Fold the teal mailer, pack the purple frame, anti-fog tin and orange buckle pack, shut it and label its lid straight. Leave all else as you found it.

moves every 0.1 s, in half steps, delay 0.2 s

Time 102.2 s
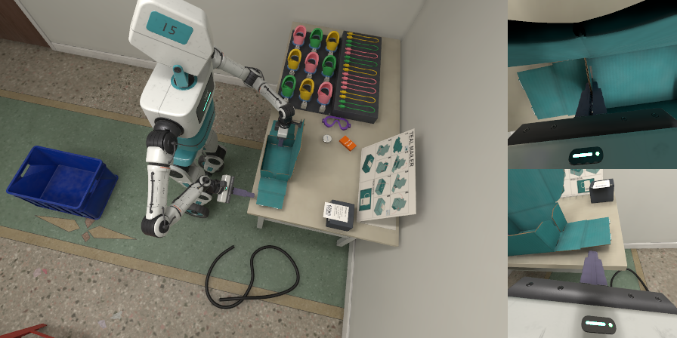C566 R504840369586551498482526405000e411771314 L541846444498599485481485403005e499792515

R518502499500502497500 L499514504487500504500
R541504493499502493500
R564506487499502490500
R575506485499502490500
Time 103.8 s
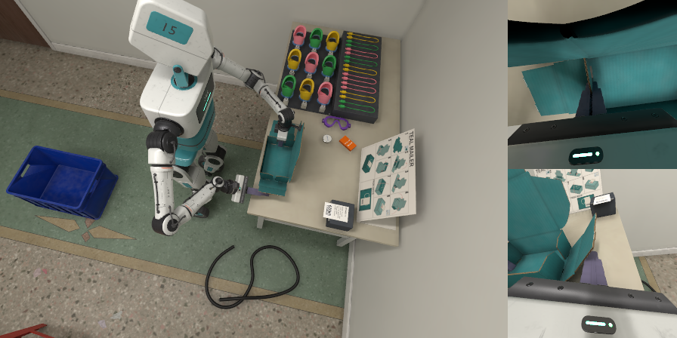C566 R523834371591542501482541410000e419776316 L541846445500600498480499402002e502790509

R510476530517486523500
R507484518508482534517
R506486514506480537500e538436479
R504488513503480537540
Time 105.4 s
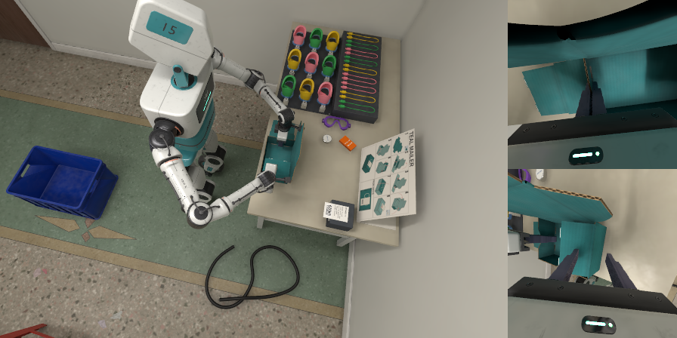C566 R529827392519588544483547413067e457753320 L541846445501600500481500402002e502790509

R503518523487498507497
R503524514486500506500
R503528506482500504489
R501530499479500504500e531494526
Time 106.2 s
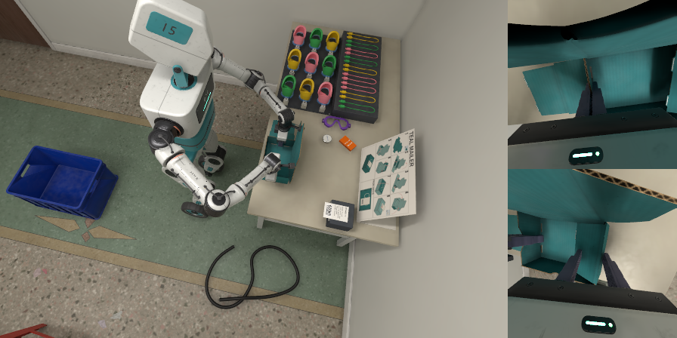C566 R530835397512597520481521404051e471750331 L541846445501600500481500402002e502790509

R499532499477500506490
R497532494482500504490
R499528496489500503490
R499520496496500501487
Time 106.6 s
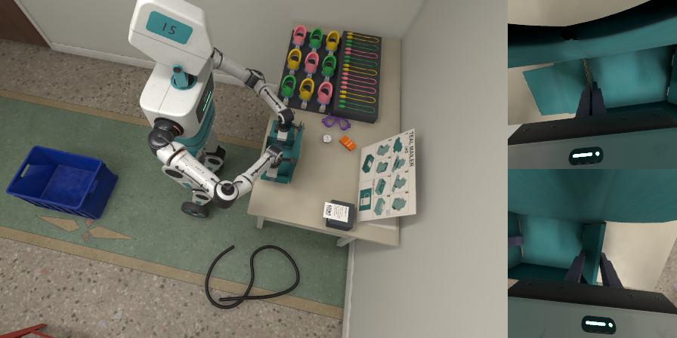C566 R529840395508600501481502402033e478750339 L541846445501600500481500402002e502790509

R499512499500500500474
R497510492
R496508487
R494506483
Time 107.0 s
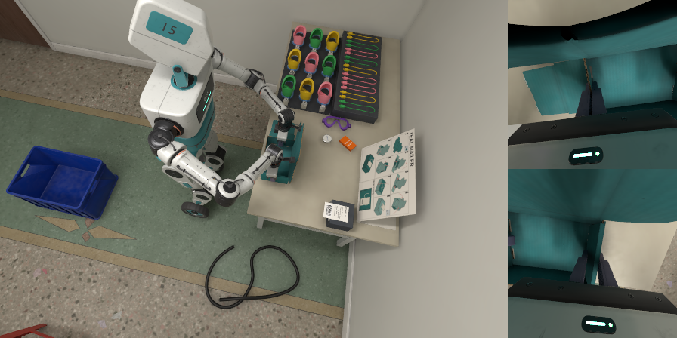C566 R529841393508600500481501402022e478751339 L541846445501600500481500402002e502790509

R496506484
R497508494
R499508499
hold
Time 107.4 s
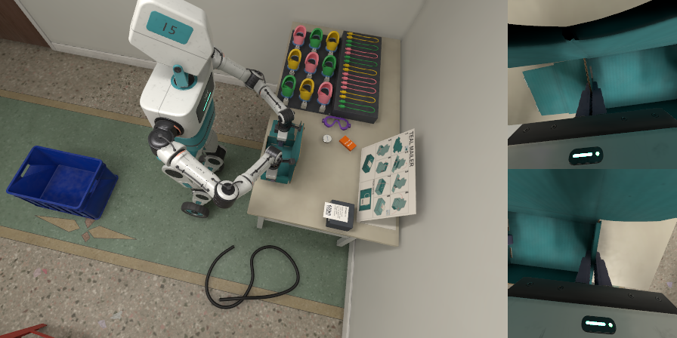C566 R529840392508600499481500402009e477750338 L541846445501600500481500402002e502790509

hold
R499514499500502503507 L497518500500500500507
R499520499501500507500
R499528499501500510500
R499534499501500510500
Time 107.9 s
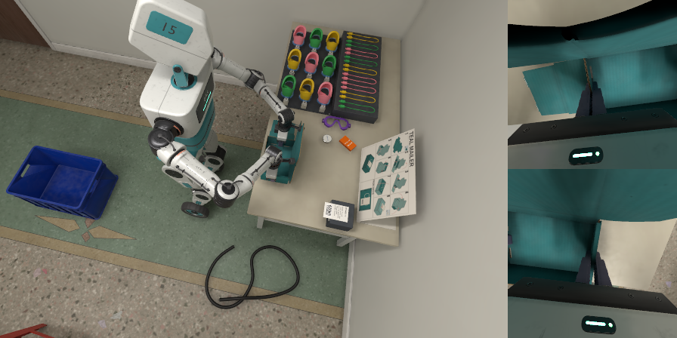C566 R529840392508600499481500402009e477751338 L541846445501600500481500402002e502790508

R499540499503500511507
R499538499501500510507 L497518500499500501522
L497508503
R499518499 L500500517
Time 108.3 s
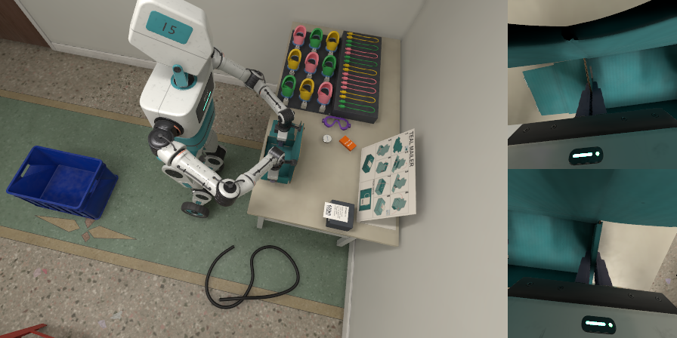C566 R529844392502600500482500402010e479753341 L541846443500600498480498402021e502790508

L500498511
L500494500
L501468499
L501436499e521474499
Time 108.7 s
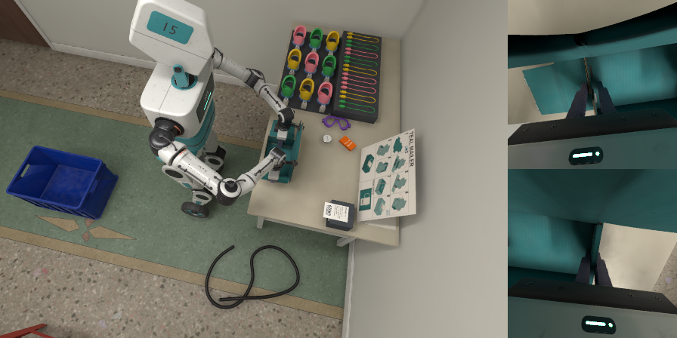C566 R529845392501600499482500402009e479753341 L540845446500600499481499402024e502790509

R497510497 L501406499e541446507
L497394494499498496497e549424521
L482424482484496479500e525446554
L463464466469496460500e487494572
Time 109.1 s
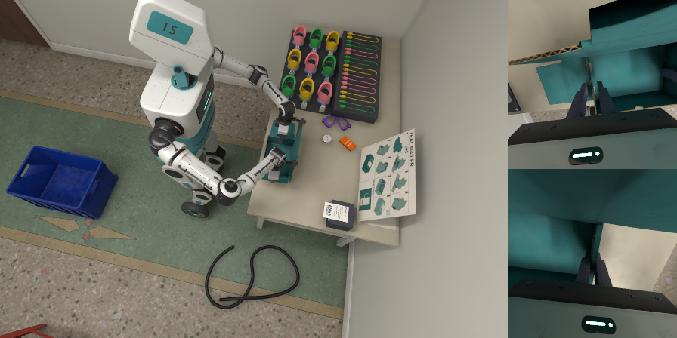C566 R529845392501600499482500402009e479753341 L540826445502600499481499402024e509779512

L451490456461496449497
L451494450458494446500
L455496443456494448497
L461496438459496450500e452548517
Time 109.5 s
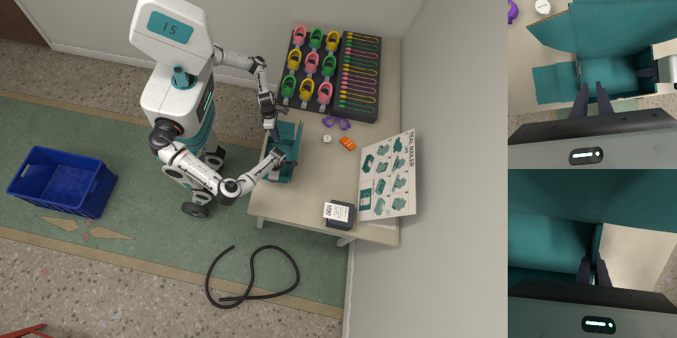C566 R529845392501600499482500402009e479753341 L531821436538589474481480404019e503783526

L465498431462496450497e455552494
L469498421462496450500e446562474
L472498412466496455497e444564455
L475500401472496463500e453556428
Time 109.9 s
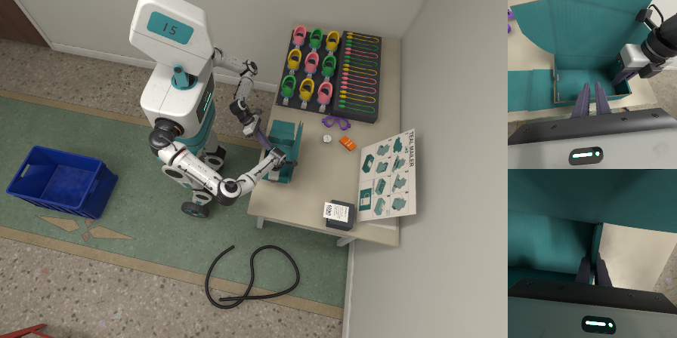C566 R529845392501600499482500402009e479754341 L523821421567558453473460412013e492796525

L482506397480498475497e469542412
L492512401e483526409
L500518424499500496497e490512428
L507524462
